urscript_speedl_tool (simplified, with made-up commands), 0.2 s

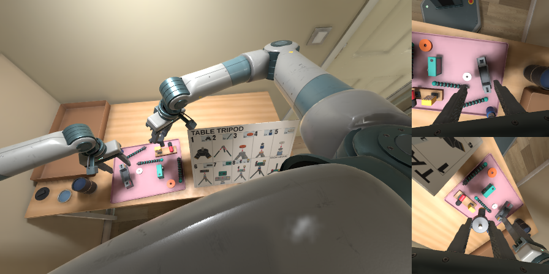R -186 572 320, -40 92 -1, -60 -27 -76, 40. L -378 692 235, 0 100 0, -90 0 -44, 66. Base. Camera 1611, 0 87 49, 100 0 0

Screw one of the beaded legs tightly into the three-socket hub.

right: speedl(in_tool([-0.061, -0.119, -0.181, -0.33, -0.30, 0.29]), a=5)
right: rq_move(193)
left: speedl(in_tool([0.061, -0.210, 0.054, 0.00, 0.00, 0.22]), a=5)
left: rq_move(124)
set_base([0.000, 0.000, 0.00])
